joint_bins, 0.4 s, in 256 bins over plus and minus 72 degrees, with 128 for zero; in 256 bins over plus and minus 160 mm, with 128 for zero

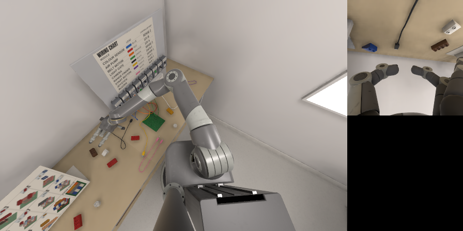R joints -11 84 65 101 -134 34 -36, 363 648 114, 6 68 -73, -96 23 13, 29, tips 0 -27 158, 30 125 157, 0 25 160, -30 123 159. Torso joints 854. Base. Head -4 62. Camera 5 153 924, 47 -3 -88, -7 -100 0

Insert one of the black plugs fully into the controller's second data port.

124 131 126 119 132 123 126 48 128 128 128 128 128 128 128 128 128 128 128 128 126 128 128 128 128 128
